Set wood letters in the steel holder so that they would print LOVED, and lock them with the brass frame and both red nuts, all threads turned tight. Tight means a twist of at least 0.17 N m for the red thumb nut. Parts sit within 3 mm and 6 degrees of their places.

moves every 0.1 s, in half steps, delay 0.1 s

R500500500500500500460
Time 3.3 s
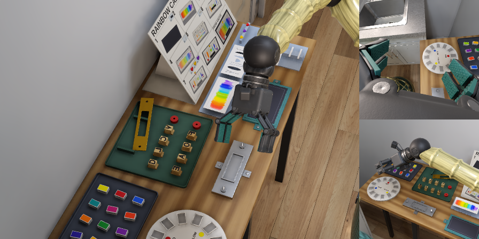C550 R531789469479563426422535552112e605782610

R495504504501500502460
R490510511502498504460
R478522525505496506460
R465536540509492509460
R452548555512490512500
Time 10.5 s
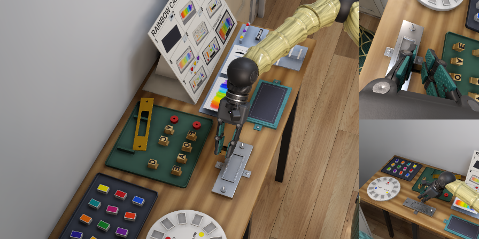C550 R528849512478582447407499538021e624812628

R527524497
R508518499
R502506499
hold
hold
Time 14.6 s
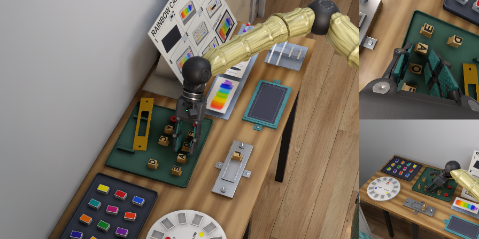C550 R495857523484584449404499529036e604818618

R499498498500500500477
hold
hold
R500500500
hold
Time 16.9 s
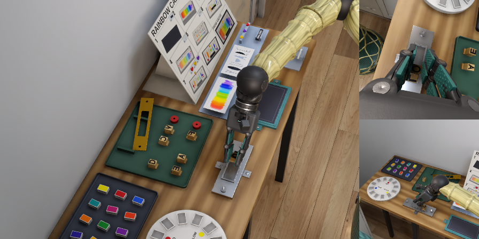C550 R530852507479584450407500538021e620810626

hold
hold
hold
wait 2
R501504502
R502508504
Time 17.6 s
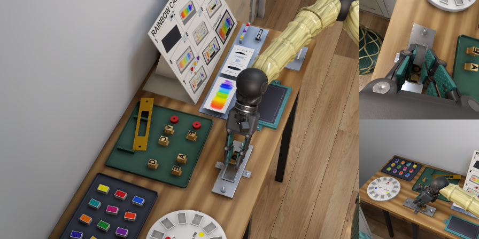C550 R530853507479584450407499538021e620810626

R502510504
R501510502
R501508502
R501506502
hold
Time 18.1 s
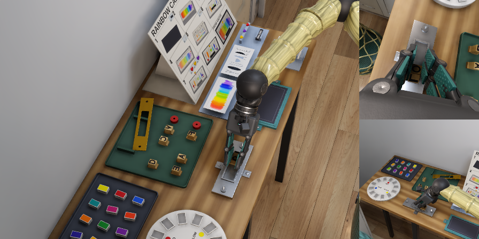C550 R531855508479584450407499538021e621811626

hold
R500502500502498499515
hold
R500502500500500500500
hold
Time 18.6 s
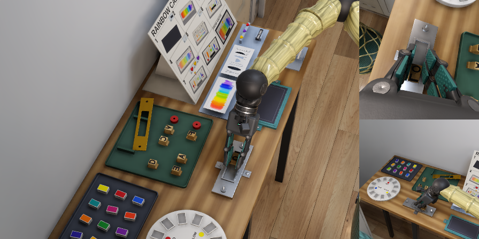C550 R531855508480585451407499537037e621811626

R499496498
R499484498
R496468502
R480464514
R457468526
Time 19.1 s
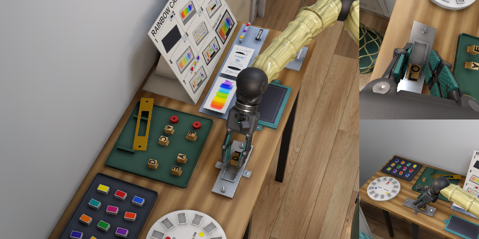C550 R529850509479584450407499537036e621809626

R432484539498498501500e481512493
R415498550e474524492
R407506556498498501500
R407506557
R408504555500500500500
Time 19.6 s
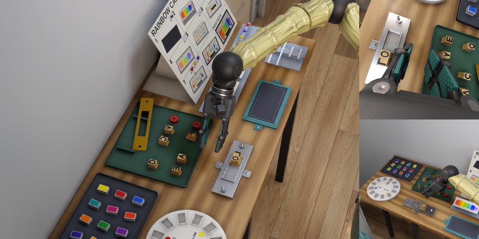C550 R507848523480584449407500536036e614812623

R407504556498500501500
R407506556498498501500
R415506554
R434504539501500502500
R456502524
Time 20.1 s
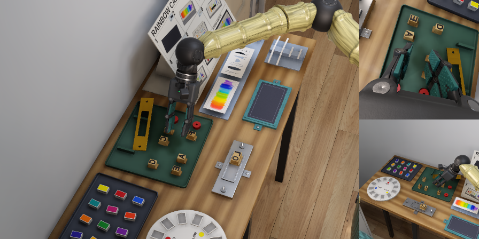C550 R485850537482583447406501534036e603815617

R479500512
hold
hold
hold
R498504501503500501500
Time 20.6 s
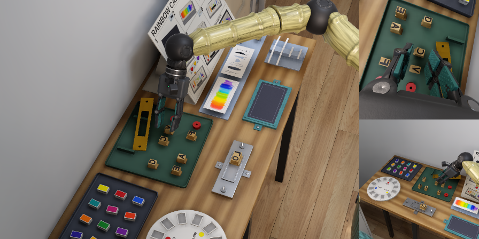C550 R482850539481583448406500535036e601815616

R498512501504500500500e497506499
R498522501506500499500
R496528502506498499500
R498526501504498498500
R500520500
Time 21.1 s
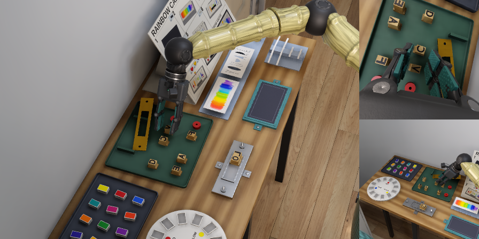C550 R481855540482585451406499534037e600817616

R500512500
hold
hold
R501498497500500500477
hold
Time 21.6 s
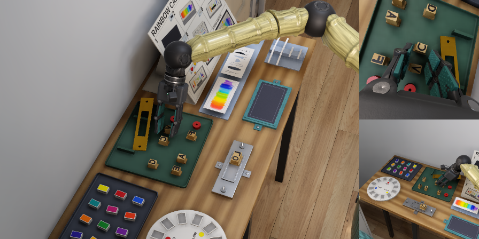C550 R481857539482585451406499534036e600817616

R500500500
hold
hold
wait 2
R499482498
R501466497
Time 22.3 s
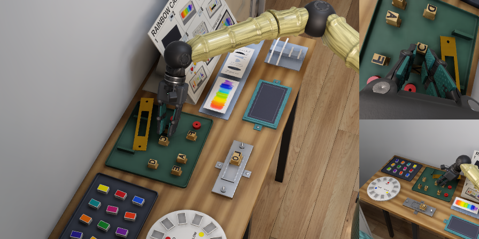C550 R481856540482585451406500534021e600817616

R511454491
R526454479
R553468461500502500500
R577488441
R588498434500502500500
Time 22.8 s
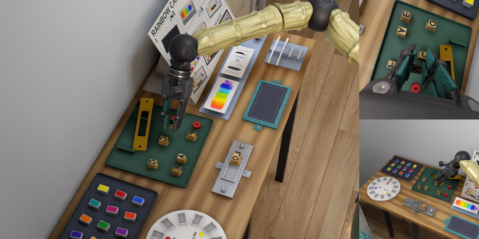C550 R489847533481585452406499535021e605811618

R588498432e535494519
R586498433499502498500e529496515
R588500432
R588498434499502498500
R588500434
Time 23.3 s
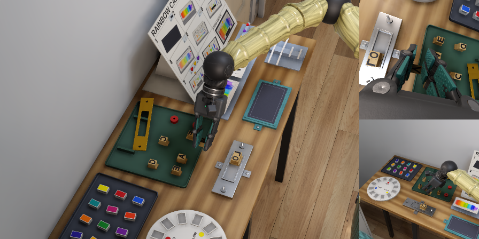C550 R513847514480586452407499537021e613807622

R577506441
R560516453499500498500e505498502
R532526474e501510502
R511532491500500500500e499518503
R501522497
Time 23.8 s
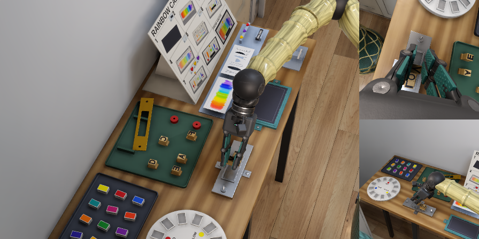C550 R528851502480586452407499538021e615807623

hold
hold
hold
R500502504
R502506505497500499500
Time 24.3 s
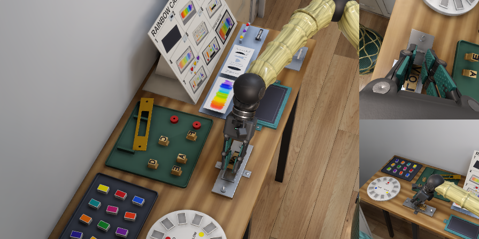C550 R528853503480586452407499538021e615808623

R502508505
R501510502
R500508500
R500508500
R501504502
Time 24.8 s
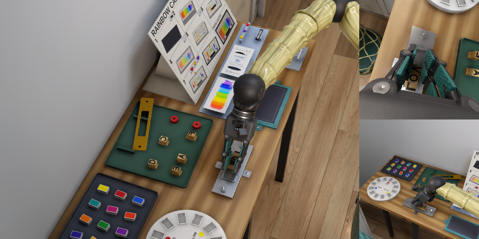C550 R529855503480585451407500538021e616810624

hold
hold
R500500500500500500515
hold
hold
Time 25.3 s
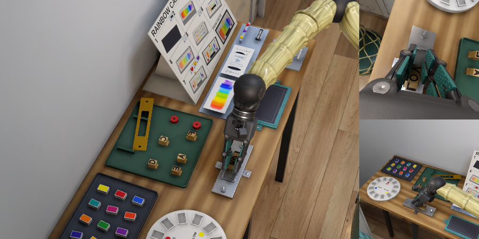C550 R529855504480585451407500538033e616810624

R500500500
R500492500
R500478500
R490466498
R472464495
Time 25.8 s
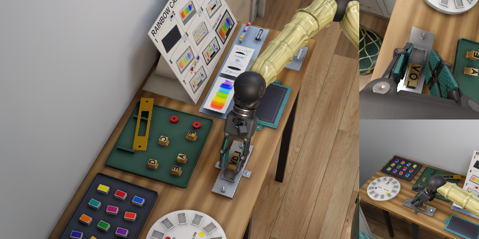C550 R527850504480585451407500538037e616808624

R445474494
R416492494
R402504492498502501500
R397508492e435520464
R398506493496502502500e436522461
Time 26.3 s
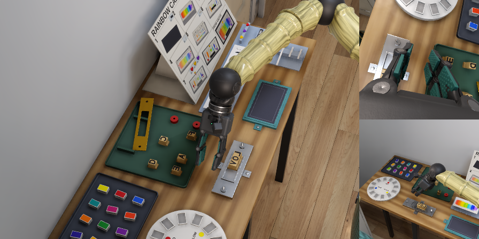C550 R506848502480584450407500538037e602808616

R402506492
R418506493
R441504496
R466500498
hold
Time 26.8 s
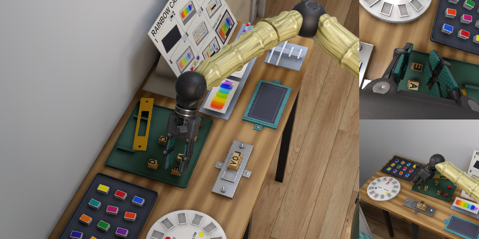C550 R487849501480584449408501538037e590810607

hold
hold
R500500500
hold
R500502500
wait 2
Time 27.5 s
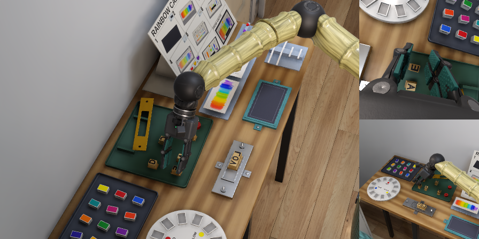C550 R487850501479584449408500539037e590810608

hold
R500514500499500503500
R499528498
R500534500
R499530498500498500500
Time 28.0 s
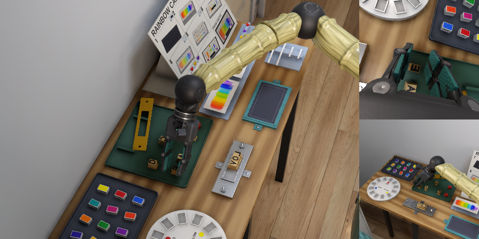C550 R487855501478583449408499538037e590813608

R501518497
R500506500
hold
R500498500500500500477
hold
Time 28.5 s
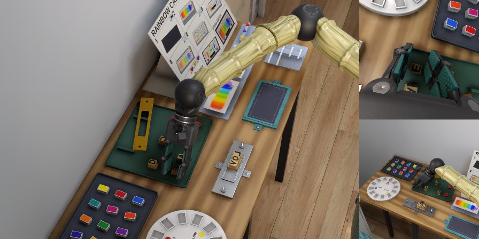C550 R487857501478583449407499538027e590814608

R500500500
hold
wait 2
R499486498
R502470499
R508456499
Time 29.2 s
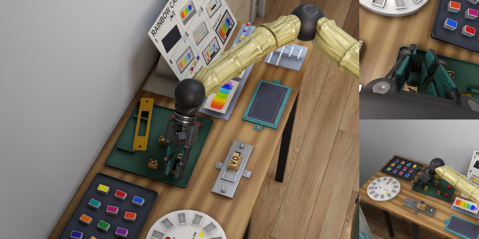C550 R487854501478583449407499538021e590813608

R521454497
R549468497
R579484495
R597494496e551496536
R600498494e553496535
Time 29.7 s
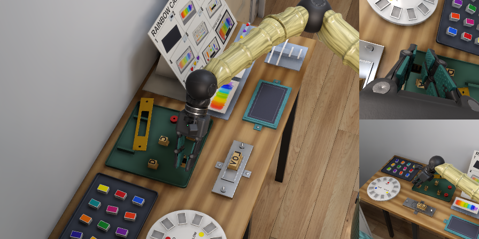C550 R503847500478583449408499538021e599808614

R599500495e555496534
R597500496e553496531
R582508496e544498524
R559518495e530508517
R531526497
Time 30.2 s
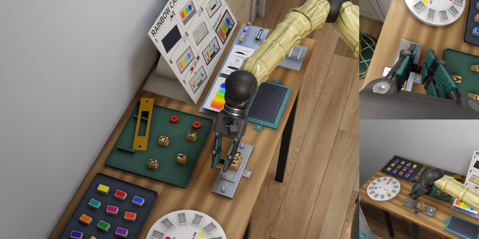C550 R525848499478583449408499538021e612807622

R510530498
R500518500
R499506498
hold
R500500500
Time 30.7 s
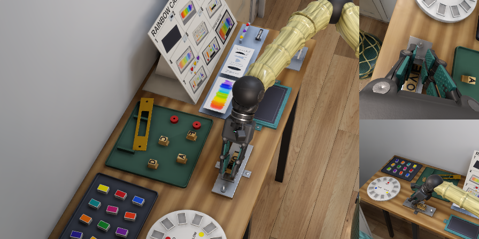C550 R527852498478583449407499538021e613809622

hold
R501504502
R502508504
R502510504
R502508504
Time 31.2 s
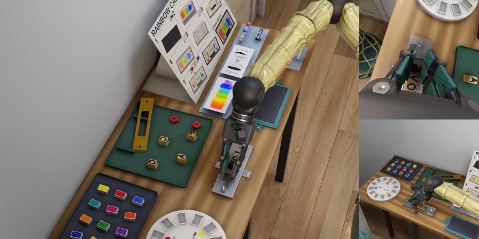C550 R527854499479583449407499538021e614810623

R501508502
R501506502
hold
hold
R498502501500500500515
hold
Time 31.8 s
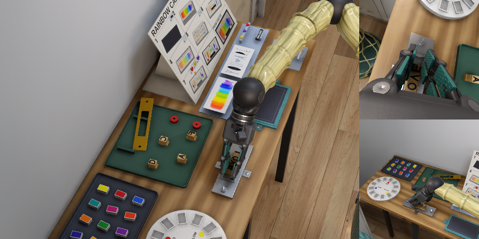C550 R528855500479583449407499538021e614811623

hold
hold
R502496499
R502484499
R497470499500502500500
